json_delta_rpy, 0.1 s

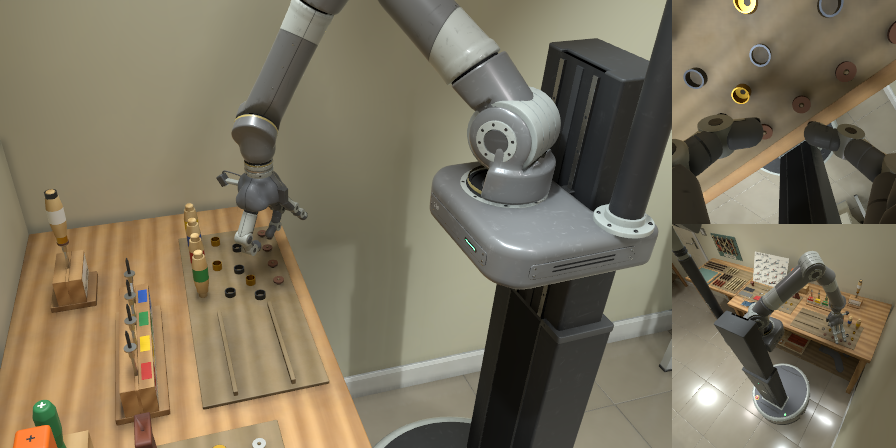R 422 -333 936, 0 0 -100, -70 -71 0, 34, tips 0 -30 158, 30 124 158, 0 27 160, -30 125 157. Base. Camera 631 819 1721, -26 -80 -54, -95 31 1

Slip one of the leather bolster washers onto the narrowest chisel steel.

{"arm": {"position": {"x": -7.9, "y": -4.1, "z": -6.9}}}
